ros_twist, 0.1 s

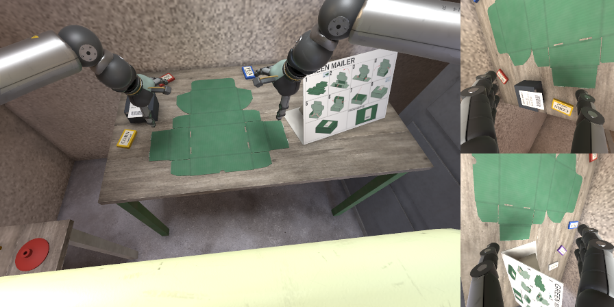R 613 -186 1072, 45 12 -89, 86 24 46, 126, tips 0 -75 145, 23 74 147, 0 74 147, -23 74 147. L 675 194 1011, 46 -11 -88, -86 21 -47, 126, tips 0 76 145, 23 -74 147, 0 -74 147, -23 -74 147. Base. Head -6 58. Camera 124 -7 1539, 52 -5 -85, -10 -100 0

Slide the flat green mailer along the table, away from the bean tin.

right_twist: {linear: {x: 0.083, y: -0.015, z: -0.083}, angular: {x: 0.00, y: -0.04, z: 0.00}}
right_gripper: {position: 0.126}
right_thumb: {thumb_x: 0.000, thumb_y: 0.010, thumb_z: 0.000}
right_index: {index_x: 0.000, index_y: -0.010, index_z: 0.000}
right_middle: {middle_x: 0.000, middle_y: -0.010, middle_z: 0.000}
right_ring: {ring_x: 0.000, ring_y: -0.010, ring_z: 0.000}
left_twist: {linear: {x: 0.085, y: 0.006, z: -0.093}, angular: {x: 0.00, y: 0.00, z: 0.00}}
left_gripper: {position: 0.126}
left_thumb: {thumb_x: 0.000, thumb_y: -0.010, thumb_z: 0.000}
left_index: {index_x: 0.000, index_y: 0.010, index_z: 0.000}
left_middle: {middle_x: 0.000, middle_y: 0.010, middle_z: 0.000}
left_ring: {ring_x: 0.000, ring_y: 0.010, ring_z: 0.000}
cmd_vel: {linear: {x: 0.000, y: 0.000}, angular: {z: 0.00}}
head: {pan: 0.00, tilt: 0.00}
